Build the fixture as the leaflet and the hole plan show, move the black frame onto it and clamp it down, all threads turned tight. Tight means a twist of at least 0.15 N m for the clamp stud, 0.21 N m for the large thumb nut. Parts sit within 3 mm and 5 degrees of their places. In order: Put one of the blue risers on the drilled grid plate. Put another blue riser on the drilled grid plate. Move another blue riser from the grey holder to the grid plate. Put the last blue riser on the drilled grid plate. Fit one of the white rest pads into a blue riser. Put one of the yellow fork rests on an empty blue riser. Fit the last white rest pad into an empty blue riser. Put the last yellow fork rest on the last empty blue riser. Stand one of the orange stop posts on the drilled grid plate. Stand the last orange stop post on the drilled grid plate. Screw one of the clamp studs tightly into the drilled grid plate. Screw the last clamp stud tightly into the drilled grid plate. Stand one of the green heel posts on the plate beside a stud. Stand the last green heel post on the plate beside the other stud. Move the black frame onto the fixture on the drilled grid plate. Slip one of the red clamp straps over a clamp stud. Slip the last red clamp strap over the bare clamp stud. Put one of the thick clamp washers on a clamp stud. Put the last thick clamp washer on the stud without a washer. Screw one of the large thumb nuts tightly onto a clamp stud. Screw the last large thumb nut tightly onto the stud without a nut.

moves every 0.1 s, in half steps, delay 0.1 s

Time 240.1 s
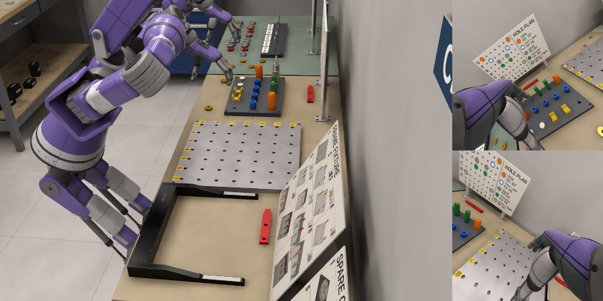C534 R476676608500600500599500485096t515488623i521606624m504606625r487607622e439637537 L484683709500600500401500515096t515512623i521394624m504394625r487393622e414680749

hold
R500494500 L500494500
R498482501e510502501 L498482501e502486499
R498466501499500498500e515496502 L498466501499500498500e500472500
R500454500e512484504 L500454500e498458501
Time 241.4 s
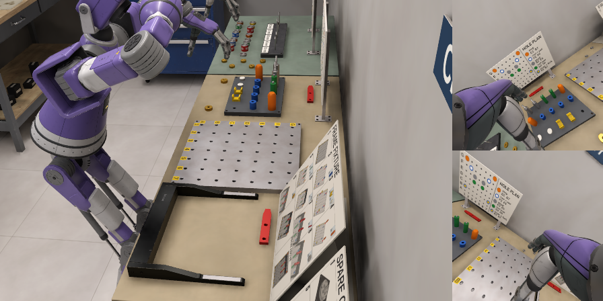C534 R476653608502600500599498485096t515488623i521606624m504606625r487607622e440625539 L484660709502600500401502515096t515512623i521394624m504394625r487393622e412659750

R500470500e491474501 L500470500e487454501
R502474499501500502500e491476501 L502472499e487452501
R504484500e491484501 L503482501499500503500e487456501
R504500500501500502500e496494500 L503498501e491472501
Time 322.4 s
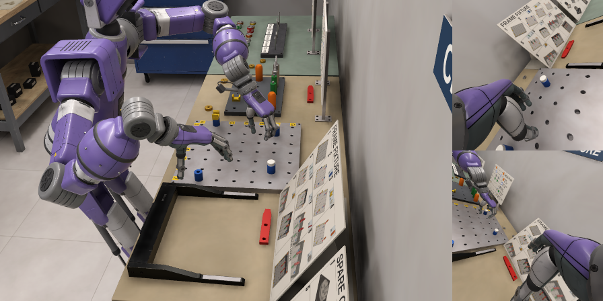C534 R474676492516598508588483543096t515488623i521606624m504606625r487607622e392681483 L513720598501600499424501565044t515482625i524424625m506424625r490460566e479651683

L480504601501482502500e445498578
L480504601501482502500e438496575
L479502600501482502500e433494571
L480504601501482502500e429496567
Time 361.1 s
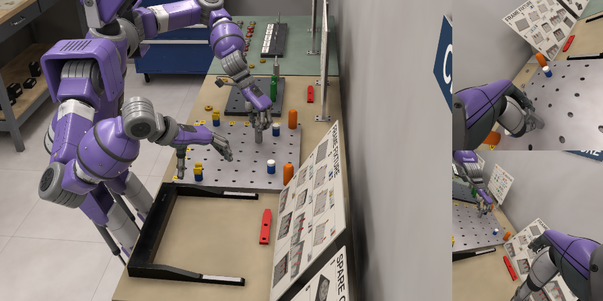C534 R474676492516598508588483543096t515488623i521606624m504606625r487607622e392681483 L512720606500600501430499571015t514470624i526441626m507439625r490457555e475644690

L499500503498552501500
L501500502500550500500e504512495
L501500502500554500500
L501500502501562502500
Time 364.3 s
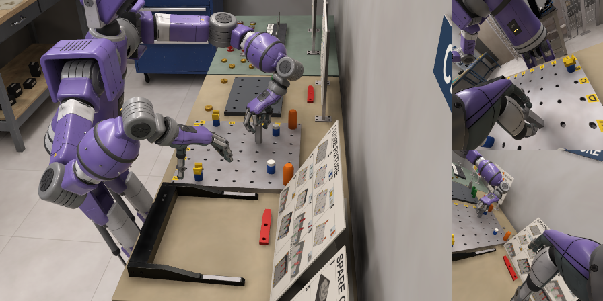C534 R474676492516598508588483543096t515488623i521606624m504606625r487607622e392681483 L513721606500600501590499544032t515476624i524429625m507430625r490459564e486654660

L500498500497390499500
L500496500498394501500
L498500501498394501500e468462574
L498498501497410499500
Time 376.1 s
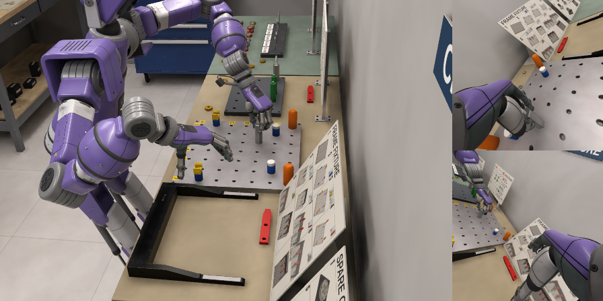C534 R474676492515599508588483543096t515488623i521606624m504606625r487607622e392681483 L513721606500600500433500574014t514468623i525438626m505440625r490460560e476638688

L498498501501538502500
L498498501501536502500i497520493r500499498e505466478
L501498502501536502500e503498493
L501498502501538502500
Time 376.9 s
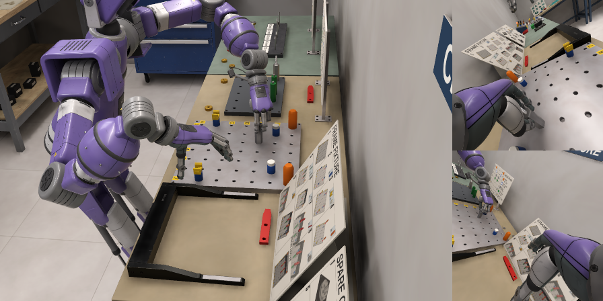C534 R474676492516598508588483543096t515488623i521606624m504606625r487607622e392681483 L513721606501600500487500599014t514468623i526438626m505441625r490457556e476641687

L499498503501578502500
L499498503500600500500i495520492
L500498500500608500500
L500498500503608501500e536510398
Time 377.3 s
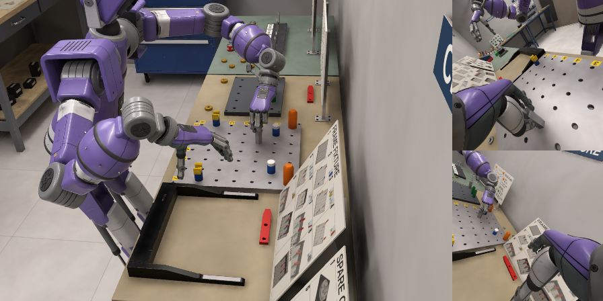C534 R474676492515599508588483543096t515488623i521606624m504606625r487607622e392681482 L513721606500600499546500589014t514467623i525438626m504440625r490457556e479653681

L501498502503608501500
L501498502502606499500e523494392
L499498503502610499500
L501498502502592499500e508488418
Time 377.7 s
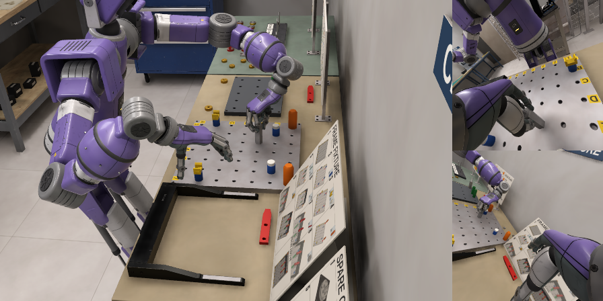C534 R474676492515599508588483543096t515488623i521606624m504606625r487607622e392681482 L513721606500600499596500527014t514468623i525438626m504441625r490457556e486655659

L501496502502548499500
L501496502502514499500
hold
Lt506472488i496521491m501512494
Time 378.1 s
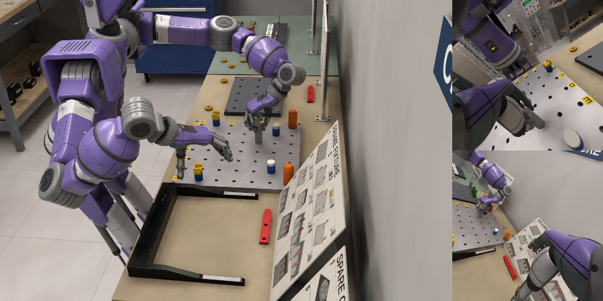C534 R474676492516598508588483543096t515488623i521606624m504606625r487607622e392681482 L513721606499600500600501494014t514468623i524438626m504441625r490457556e487654648

L500498504t504482494i497513495m501507497
L499500503t501497499i499502499m500501499
Lt500501500i500499500m499499500
Lt500501500i500498500m499499500
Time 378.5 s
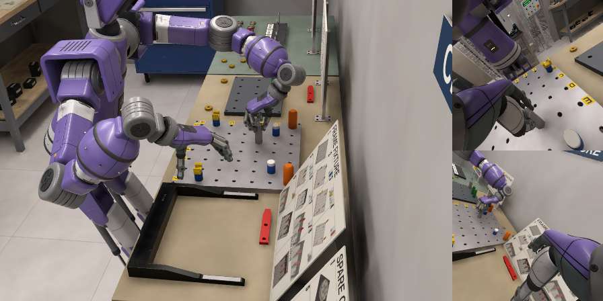C534 R474676492516598508588483543096t515488623i521606624m504606625r487607622e392681482 L513721606500600500600500495016t514469624i524437626m505440625r490457556e487654648

Lt500501500i500498500m500498500
L500502500500494500500t501502500i500498500m500497500
L500502500500476500500t501507500i500493500m501492500r500501503
L500502500499436498500i500495499m501491500r500502506
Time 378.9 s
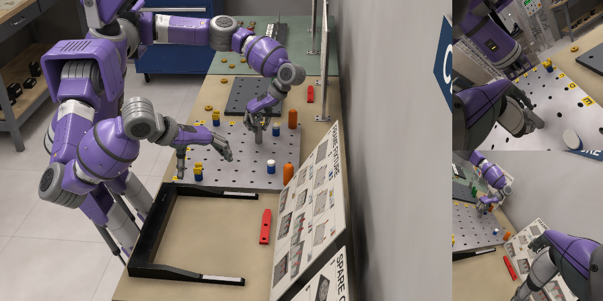C534 R474676492515598508588483543096t515488623i521606624m504606625r487607622e392681483 L513721606500600500600500499021t514471624i524434626m504437625r490457556e487654648

L498500501499406498500t501504500m502494500r500502508e492498590
L499500503498392501500i499500500
L500498500498392501500r500500504e476492606
L497500499498388501500
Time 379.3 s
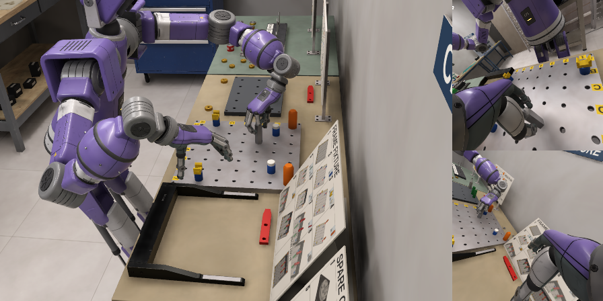C534 R474676492516598508588483543096t515488623i521606624m504606625r487607622e392681483 L513721606500600501578499563032t515476624i524430625m506430625r490460564e485654664

L497498499497392499500t500500501r500500502
L498498501497394499500e464470583
L500498500497404499500
L499498498497424499500e486446527
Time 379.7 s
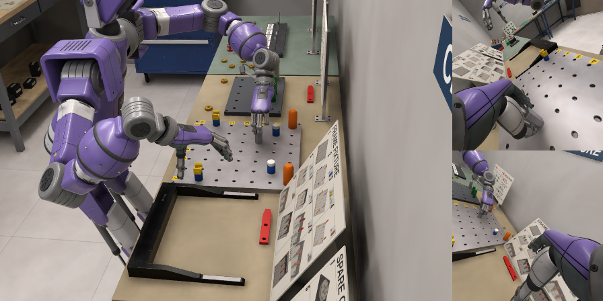C534 R474676492516598508588483543096t515488623i521606624m504606625r487607622e392681483 L513721606500600501510499599032t515477625i523430626m506430625r490460566e478650684

L498498497497442499500
L499498498500450500500
L497500499500450500500e500464496
L496500500498448501500e493498511
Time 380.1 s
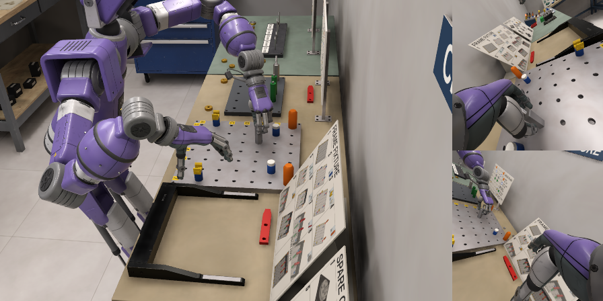C534 R474676492515598508588483543096t515488623i521606624m504606625r487607622e392681483 L513721606500600501466499594032t515476625i523430626m506430625r490460566e476639687

L497500499498448501500e489538523
L502500499500444500500e491554520
L503500501502442499500
L502500499501424497500
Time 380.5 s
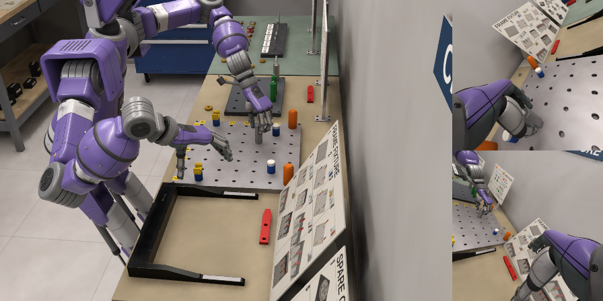C534 R474676492515599508588483543096t515488623i521606624m504606625r487607622e392681483 L512721606499600501432499573032t515476625i523430626m506430625r490460566e475643690

L501498497499404498500
L502498499499396498500e528532443
L502500499500392500500
L501502497502390499500e536526410
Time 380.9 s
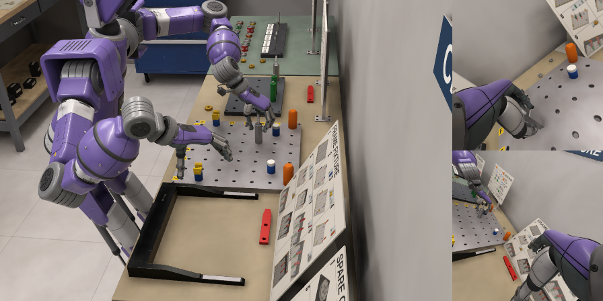C534 R474676492516598508588483543096t515488623i521606624m504606625r487607622e392681483 L513721606500600499401500511032t515476625i523430626m506430625r490460566e478652684

L499502498503390501500
L499500498503390501500e525522403
L497502499503396501500e522492406
L499500498503428501500e515478432
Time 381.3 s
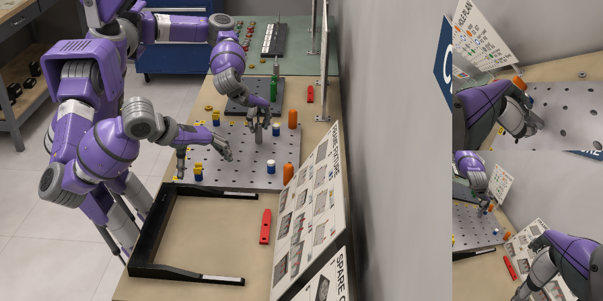C534 R474676492515599508588483543096t515488623i521606624m504606625r487607622e392681483 L513721606500600499424499435032t515476625i523430626m506430625r490460566e484658665

L499498498503472501500
hold
hold
Lt500497500i500503500
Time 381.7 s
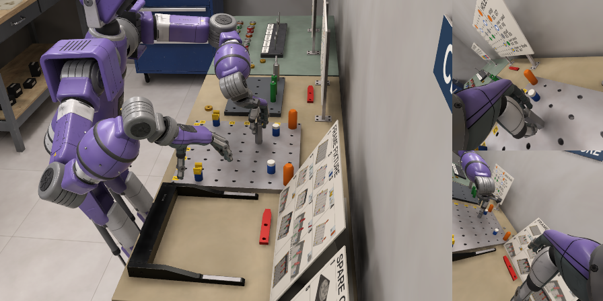C534 R474676492515599508588483543096t515488623i521606624m504606625r487607622e392681483 L512721606500600500440500420032t515476625i523430626m506430625r490460566e486655657

Lt500494500i500506500m500504501e503486498
Li500506500
Lt500494500i500506500m500505501e501484497
L500500500500506500500t500495500i500506500m500506500
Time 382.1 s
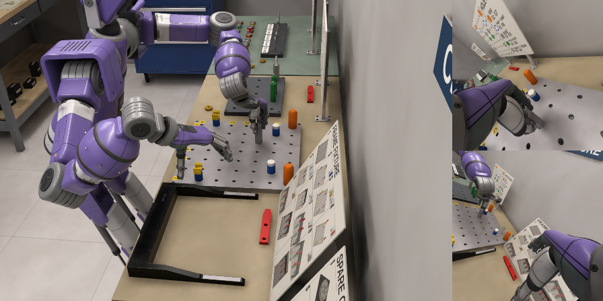C534 R474676492515598508588483543096t515488623i521606624m504606625r487607622e392681483 L512721606500600500440500420022t515471625i524435626m506433626r490460566e486653656

L500500500500518500500t500497499i500501499m500506499
L500502500498552501500t500500499m500504499
L498502501498588501500t501486496i499509497m500506497r500500499
L498500501500604500500t502475491i498516496m500511495r500500497
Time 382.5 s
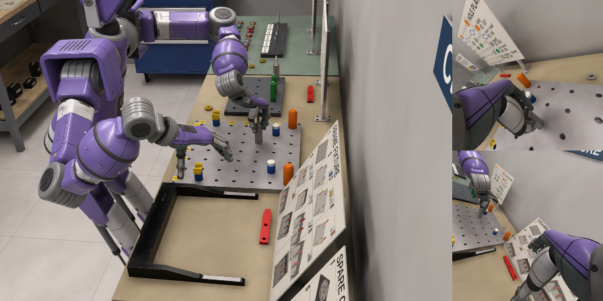C534 R474676492515598508588483543096t515488623i521606624m504606625r487607622e392681483 L513721606500600500420500440020t515471624i524436625m506437626r490460566e486651660

L498500501500608500500t503466486i497519494m499515493
L499498503500608500500i497517494r500500497e470472589
L499498503500606500500r500500497
L500500504498610501500t501469486e466470570
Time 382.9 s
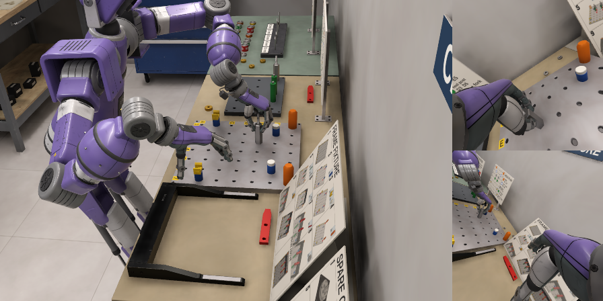C534 R474676492516598508588483543096t515488623i521606624m504606625r487607622e392681483 L512721606500600501401500516014t517467624i524440625m505438625r490459563e481646678

L500500504498604501500r500500497
L502498503498578501500
L502498503498550501500m501516493r500499497e496466500
L502498503498536501500
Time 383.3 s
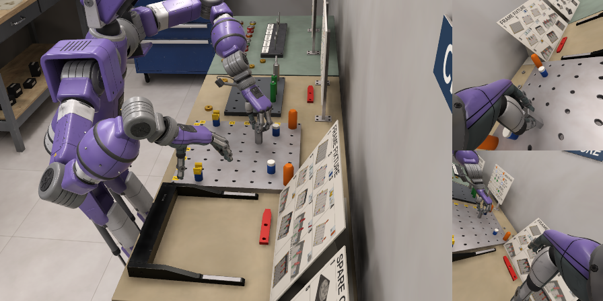C534 R474676492516598508588483543096t515488623i521606624m504606625r487607622e392681483 L512721606500600500433500574013t516466624i525440625m505437625r490459559e476639688

L501498502500534500500
L501498502500534500500m499516492r500499498
L503498501500534500500
L503498501500536500500e503508498
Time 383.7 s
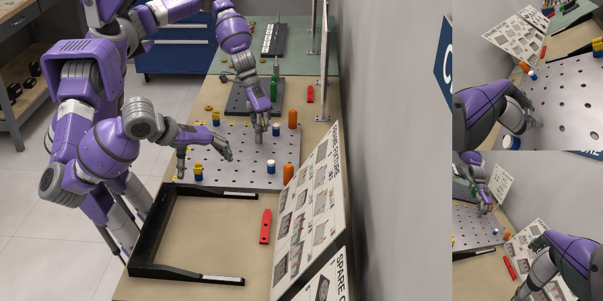C534 R474676492515599508588483543096t515488623i521606624m504606625r487607622e392681483 L512721606500600500454500589013t516466624i525440625m506437626r490458557e477631684

L504498500500538500500
L503498501500540500500e494574529
L503498501500542500500
L503498501501542502500e499562506
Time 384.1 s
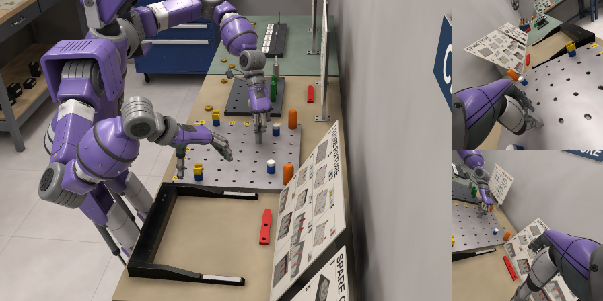C534 R474676492516598508588483543096t515488623i521606624m504606625r487607622e392681482 L512721606501600500482500598013t516467624i525440625m505437625r490458556e476639687

L504498500501562502500e506570487
L506498501500588500500
L504498500498604501500t500470487r499499500
L504498500500608500500
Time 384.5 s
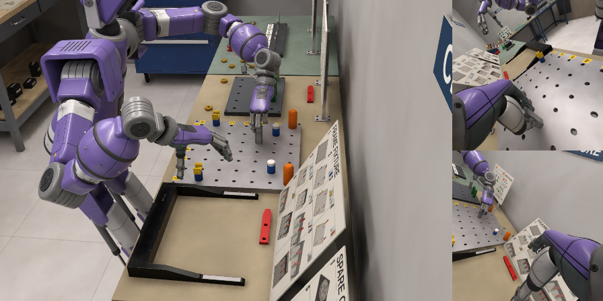C534 R474676492516598508588483543096t515488623i521606624m504606625r487607622e392681482 L512721607501600500536500593013t516466624i525440626m505437625r490458556e478652684

L503498498500608500500e534508395
L503498498501608502500
L501498497503608501500e521494389
L501498497503608501500
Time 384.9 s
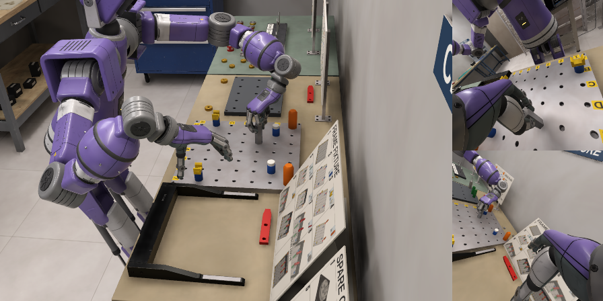C534 R474676492515599507588483543096t515488623i521606624m504606625r487607622e392681483 L513721607500600499593500538013t516466624i525441625m505437625r489457556e485656663

L501496497503576501500
hold
L499496498502506499500
Lt500471488
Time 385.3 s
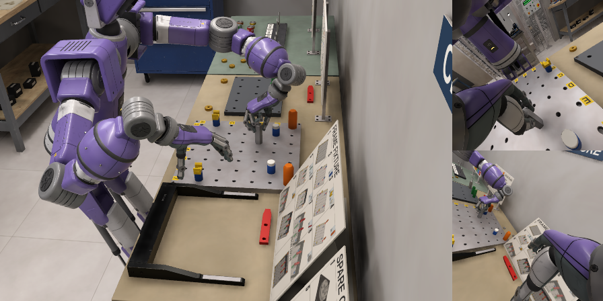C534 R474676492515599508588483543096t515488623i521606624m504606625r487607622e392681482 L513721606500600500600500495013t515467624i525441625m505437625r489457556e487655649

Lt499479492i497511496m500512495r500500499
L499498498t499491497i498505498m501505498
L498498497t500500499i500499500m500499500r500500501e501492497
Lt500501500r500500501
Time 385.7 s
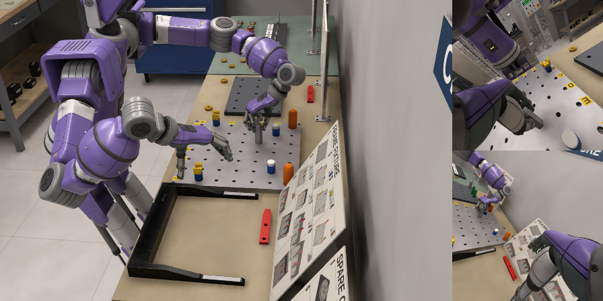C534 R474676492516598508588483543096t515488623i521606624m504606625r487607622e392681482 L513721606500600500600500495015t515468624i525440625m505437625r489457555e487655648

Lt500501500i500499500m499498500
L499500498t500501500i500498500m500498500
Lt500502500i500497500m500496500
L500502500500496500500t499507500i500491500m501494500r500502504
L500500500500492500500t499508500i499491499m501496500r500501505
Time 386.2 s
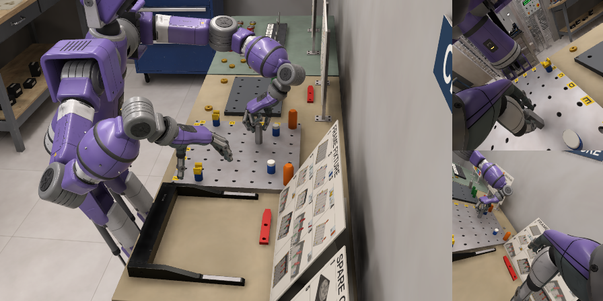C534 R474676492515598508588483543096t515488623i521606624m504606625r487607622e392681483 L513721606500600500600500495021t516471624i525437626m505433626r489457556e487654648

L498500501500462500500t499504500i499495500m501499500r501501505
L498502501500422500500t500501500r501501505
L500502504500398500500r501501504e489500596
L502498503498392501500t500499500r500501504
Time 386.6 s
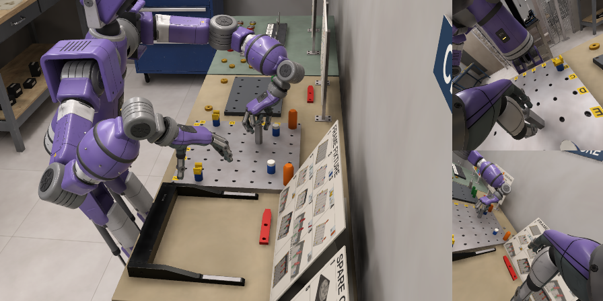C534 R474676492516598508588483543096t515488623i521606624m504606625r487607622e392681483 L513721606500600501597499526032t515477624i524429626m506430626r490458562e486655656

L501498502498388501500e472490611
L498500501497392499500
L498498501499392498500e463476593
L498498501499394498500e468460571
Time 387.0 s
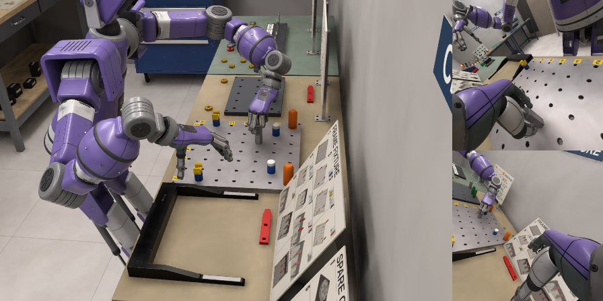C534 R474676492516598508588483543096t515488623i521606624m504606625r487607622e392681483 L513721606500600501548499588031t515476624i524430626m506430625r490459566e481653678

L500498500497408499500e477446547
L497500499496430500500
L500500500497444499500
L498500501500448500500e497462502
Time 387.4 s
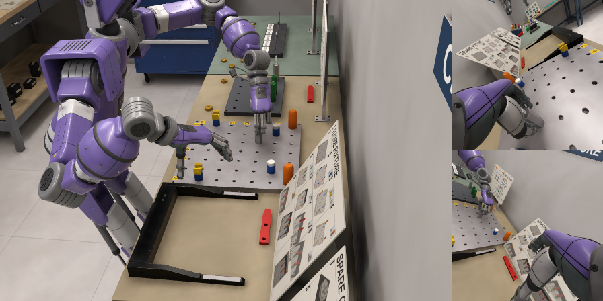C534 R474676492516598508588483543096t515488623i521606624m504606625r487607622e392681483 L513721606500600501483499599031t515476624i524430626m506430625r490459566e476643688

L497498499500450500500
L497500499498448501500
L499500498498444501500
L502500499500444500500
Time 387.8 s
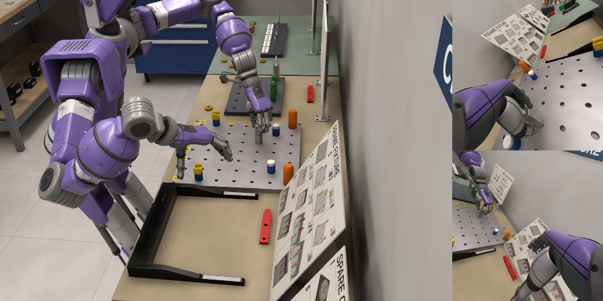C534 R474676492515598508588483543096t515488623i521606624m504606625r487607622e392681483 L512721606500600500447500585031t515476624i524430626m506430625r490459566e475639688

L503500501502436499500
L503500501500414500500
L501498497499396498500e526536454
L501498497501394497500
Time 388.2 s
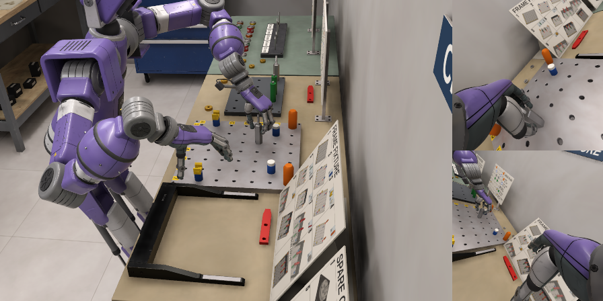C534 R474676492515598508588483543096t515488623i521606624m504606625r487607622e392681483 L512721606499600500412499547031t515476624i524430626m506430625r490459566e476647688

L501500497502390499500e537526414
L500502500503390501500
L499502498503392501500e525528407
L497502499501392502500e521514408
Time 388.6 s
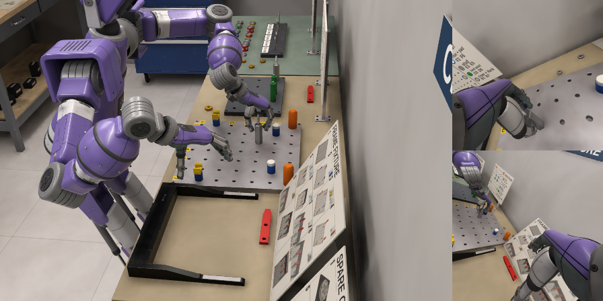C534 R474676492516599508588483543096t515488623i521606624m504606625r487607622e392681482 L513721606500600499405500468031t515476624i524430626m506430625r490459566e483653671

L499500498503412501500e514492423
L499498498503454501500
hold
hold
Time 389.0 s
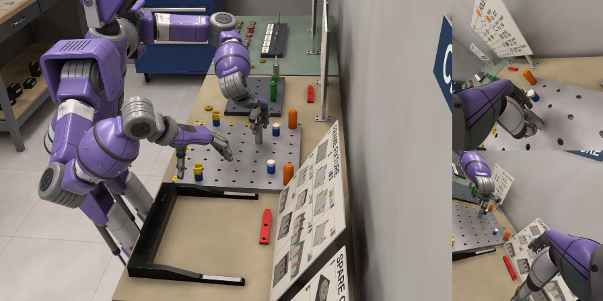C534 R474676492516598508588483543096t515488623i521606624m504606625r487607622e392681483 L513721606500600500440500420031t515476624i524430626m506430625r490459566e486654657

hold
Lt500495500i500507500m500505500
hold
Lt500495500i500507500m500506500
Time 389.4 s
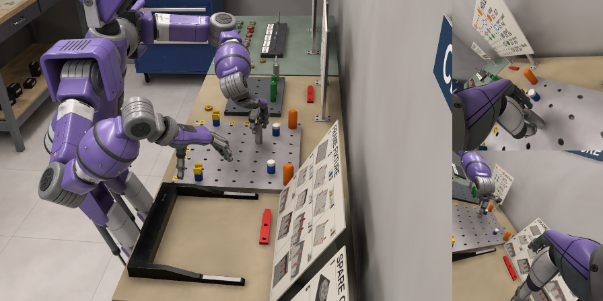C534 R474676492515598508588483543096t515488623i521606624m504606625r487607622e392681483 L513721606500600500440500420029t515475624i524431626m506431626r490459566e486654657

L500500500500502500500t500496500i499507500m500506500
L500500500500506500500t500501500i500507500m500506500
L500502500500518500500t500499499i499503499m500501499
L500502500500552500500t501487496i499507497m500505497r500500499e498480534
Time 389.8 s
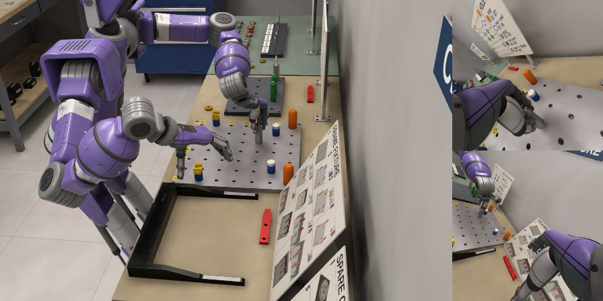C534 R474676492516598508588483543096t515488623i521606624m504606625r487607622e392681483 L513721606500600500439500421019t515472625i524438627m506438626r490459566e486654657

L500500500500588500500t502474491i498511495m499510495r500500497
L498498501500604500500t503467487i497516494m499514493e484468580
L499498503498606501500t503469487i497515494r500500497
L501498502498610501500i497516494m500515493r500500497e468470590
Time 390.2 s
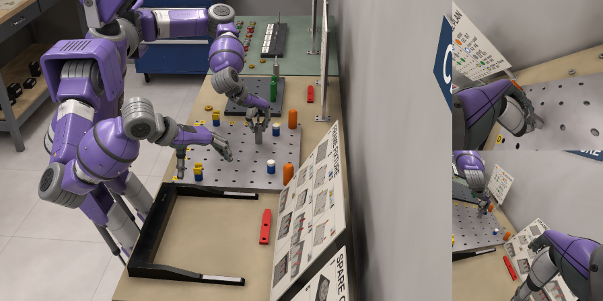C534 R474676492516598508588483543096t515488623i521606624m504606625r487607622e392681483 L513721606500600500406500466015t516469624i524440625m506438625r490459564e484649668

L501498502500610500500
L501498502500606500500r500500497e468470566
L501500502498606501500
L501498502497578499500t502470487r500499497e486462520
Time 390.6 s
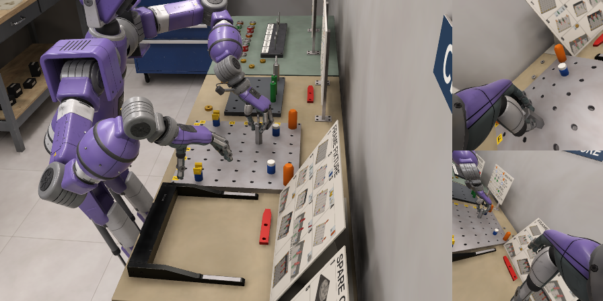C534 R474676492516598508588483543096t515488623i521606624m504606625r487607622e392681483 L512721606500600501411499545014t516469624i525440625m507438625r490459561e478643685

L501498502497552499500
L500498500498538501500
L500498500498536501500r500499498
L501498502500536500500
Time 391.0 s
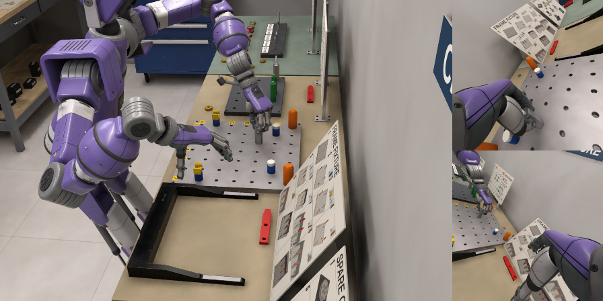C534 R474676492516598508588483543096t515488623i521606624m504606625r487607622e392681483 L512721606500600500441500580014t516468624i525441625m507438625r490458558e476635686

L503498501502536499500e507472477
L504498500502536499500
L503498501500540500500e495558526
L503498501498542501500e493576530
